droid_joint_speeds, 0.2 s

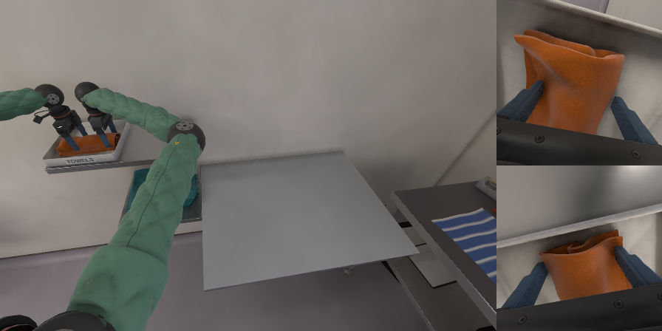R joints 89 14 -85 70 -94 94 142, 928 59 360, 0 -2 -100, -100 -7 0, 95. L joints 97 36 -99 82 98 -82 -40, 919 185 360, 0 -8 -100, 100 8 0, 95. Torso joints 831. Base. Camera 31 -456 966, 73 -9 -67, -10 -99 2

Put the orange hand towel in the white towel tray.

[-0.01, 0.02, 0.00, 0.03, 0.00, 0.00, 0.02, 0.10, 0.00, 0.01, 0.01, 0.02, 0.02, -0.02, 0.00, 0.10, 0.000, 0.000, 0.000, 0.00]
